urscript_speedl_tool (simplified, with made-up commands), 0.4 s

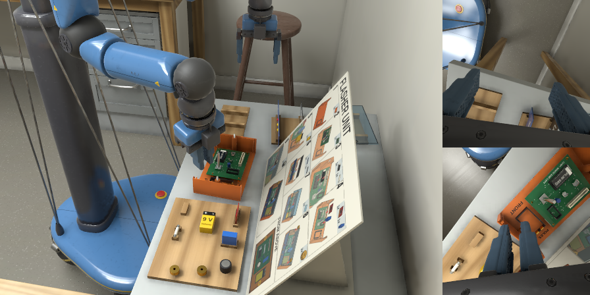R -40 600 719, 4 98 17, 76 -14 64, 15. L 106 576 1154, 0 100 0, 100 0 -5, 94. Base. Camera 695, 0 62 79, 100 0 0

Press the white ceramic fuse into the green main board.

right: speedl(in_tool([-0.134, -0.215, -0.047, -0.22, 0.32, 1.37]), a=5)
right: rq_move(215)
left: speedl(in_tool([0.000, 0.000, 0.000, 0.00, 0.00, 0.00]), a=5)
left: rq_move(0)
set_base([0.000, 0.000, 0.000])
